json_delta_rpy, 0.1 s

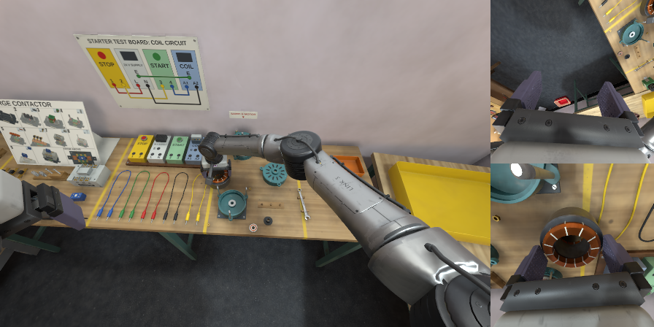R 653 -222 70, 0 0 -100, 53 85 0, 94. L 448 143 493, 0 0 -100, 0 -100 0, 94. Base. Camera 218 -44 763, 47 -35 -81, -60 -80 0

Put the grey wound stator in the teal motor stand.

{}
